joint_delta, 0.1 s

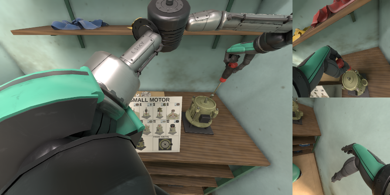R joints 113 105 -58 127 -72 99 -161, 260 -377 481, 0 0 -100, 99 14 0, 96, tips 15 -12 123, 21 106 124, 4 106 125, -13 107 122, -28 104 102. L joints 118 23 -115 69 71 -99 113, 615 239 390, 19 13 -97, -28 -94 -18, 14, tips 15 -27 124, 15 -67 125, 7 -45 63, -10 -43 56, -22 -42 51. Torso joints 415. Base. Head 57 39. Camera 50 71 586, 42 65 -63, 84 -55 -1

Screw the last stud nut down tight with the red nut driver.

R500499500501499499501500 L533606495636469648315486t505462484i507537483m500500500r500500500l500500500 B500500500 E500500
